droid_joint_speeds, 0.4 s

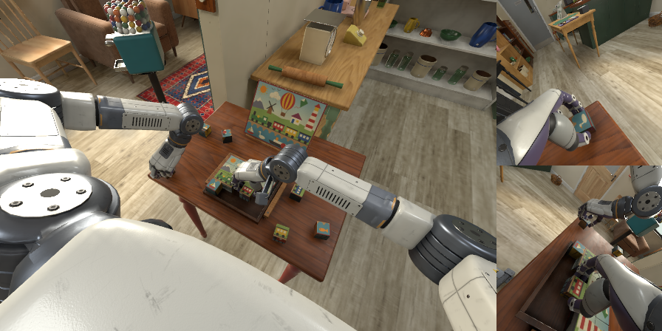R joints 61 0 -90 85 67 -50 -9, 390 217 42, 0 1 -100, -5 100 1, 37, tips 15 19 124, 24 72 125, 6 71 125, -10 42 56, -22 42 51. L joints 60 75 -92 101 79 -101 -152, 317 505 34, 3 26 -97, 100 -10 0, 36, tips 15 -20 125, 24 -71 126, 7 -72 125, -10 -40 66, -21 -39 60. Torso joints 686. Camera 112 39 628, 50 31 -81, 53 -85 0

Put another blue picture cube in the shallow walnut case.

[-0.26, 0.33, 0.14, 0.20, 0.16, 0.60, -0.42, 0.50, 0.000, -0.007, 0.000, 0.000, 0.011, 0.000, 0.000, 0.016, 0.000, 0.000, -0.005, 0.020, 0.001, -0.007, 0.015, 0.01, 0.01, 0.01, 0.02, 0.01, -0.02, 0.00, 0.80, 0.003, -0.031, -0.007, -0.002, 0.012, -0.005, -0.002, 0.009, -0.005, 0.000, 0.000, -0.007, 0.002, 0.000, -0.008, 0.002]
